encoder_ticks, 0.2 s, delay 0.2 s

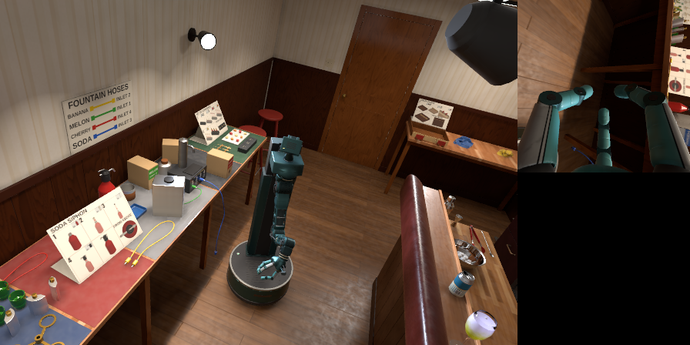R joints -2 16 115 -17 -98 96, 524 -136 744, 25 -82 -51, -52 -56 64, 39, tips 0 -28 152, 24 14 152, -24 14 152. Torso joints 444. Base. Camera 1753 -491 2223, -83 15 -53, 8 98 16
2023,2234,3357,1856,931,3139,39,0,-28,152,24,14,152,-24,14,152,444,0,0,2048

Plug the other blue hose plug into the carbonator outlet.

2023,2237,3361,1856,924,3137,39,0,-28,152,23,14,152,-24,14,152,402,0,0,2048
